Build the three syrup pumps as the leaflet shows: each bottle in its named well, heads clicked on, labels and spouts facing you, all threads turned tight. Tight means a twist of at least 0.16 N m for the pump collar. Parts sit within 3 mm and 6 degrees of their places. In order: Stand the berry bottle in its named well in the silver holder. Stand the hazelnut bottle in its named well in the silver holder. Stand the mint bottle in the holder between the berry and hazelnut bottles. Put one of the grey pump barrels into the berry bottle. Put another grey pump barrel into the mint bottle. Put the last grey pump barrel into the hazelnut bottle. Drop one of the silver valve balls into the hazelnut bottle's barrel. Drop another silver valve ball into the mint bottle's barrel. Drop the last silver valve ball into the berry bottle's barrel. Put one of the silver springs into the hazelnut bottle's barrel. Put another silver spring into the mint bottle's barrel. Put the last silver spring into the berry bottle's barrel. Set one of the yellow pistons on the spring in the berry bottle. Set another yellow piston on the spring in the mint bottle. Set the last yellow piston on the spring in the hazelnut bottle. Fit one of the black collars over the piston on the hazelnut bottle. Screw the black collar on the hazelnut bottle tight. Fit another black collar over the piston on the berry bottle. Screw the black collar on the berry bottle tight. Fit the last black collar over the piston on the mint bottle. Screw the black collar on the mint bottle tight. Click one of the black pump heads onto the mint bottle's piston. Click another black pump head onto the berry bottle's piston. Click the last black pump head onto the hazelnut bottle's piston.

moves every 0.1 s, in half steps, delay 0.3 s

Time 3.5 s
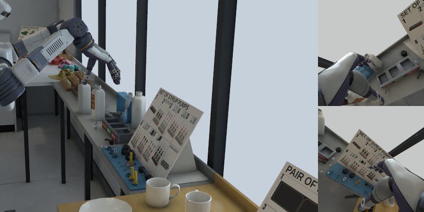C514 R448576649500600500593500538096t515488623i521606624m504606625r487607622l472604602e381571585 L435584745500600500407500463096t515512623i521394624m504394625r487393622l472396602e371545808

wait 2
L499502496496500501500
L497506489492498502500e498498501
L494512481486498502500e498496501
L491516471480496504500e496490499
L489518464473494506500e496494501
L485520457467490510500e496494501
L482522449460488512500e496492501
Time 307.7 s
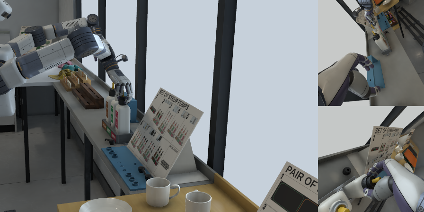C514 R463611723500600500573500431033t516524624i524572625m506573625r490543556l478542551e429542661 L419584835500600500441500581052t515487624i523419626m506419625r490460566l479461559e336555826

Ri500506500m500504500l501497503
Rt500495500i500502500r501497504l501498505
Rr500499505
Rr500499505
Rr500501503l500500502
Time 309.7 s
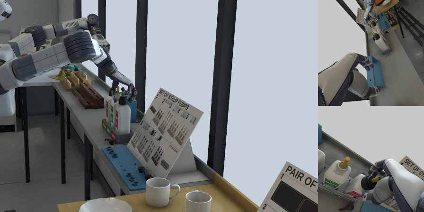C514 R462611723500600500593500538052t515513624i524580625m506580625r490540566l478539560e432543634 L419584835500600500441500581052t515487624i523419626m506419625r490460566l479461559e336554826

R502502499502414501500e508546470
R502502499502416499500
R502500499502416499500
R500500500500414500500
R502502499501412502500
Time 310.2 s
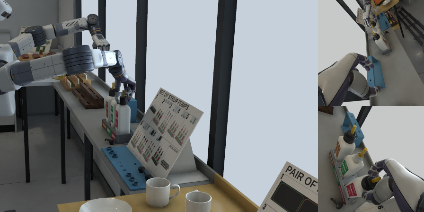C514 R463611723500600500542500591052t515513624i524580625m506580625r490540566l478539560e432553622 L419584835500600500441500581052t515487624i523419626m506419625r490460566l479461559e336555826

R500502500500410500500e516540547
R500502500500410500500
R499500502500410500500
R501500502500412500500
R500500500500422500500e507508584
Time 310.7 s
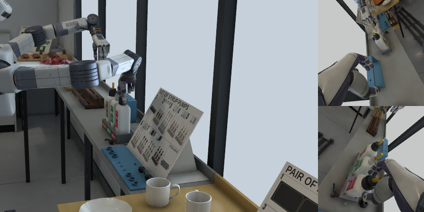C514 R463611722500600500470500596052t515513624i524580625m506580625r490540566l478539560e436566626 L419584835500600500441500581052t515487624i523419626m506419625r490460566l479461559e336555826

R500500500500438500500
R500502500499460498500
hold
hold
R500500500498500501500t500501500i500499500m501499500
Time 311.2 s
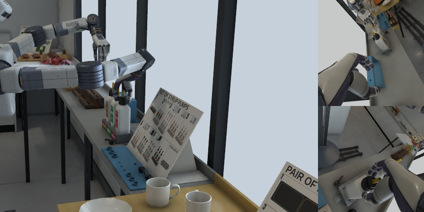C514 R463611723499600501419499559052t515513624i524580625m506580625r490540566l478539560e439570645 L419584835500600500441500581052t515487624i523419626m506419625r490460566l479461559e336555826

Rt500512500i500488500m501488500
R500500500t500512499i499495500m500495499r500500499l501500499
Rt500504500i500496500m500496500r500500499l501500500
Rt500503499i500497499m500497499
Rt501519496i499488498m499487497r500500498l500500498
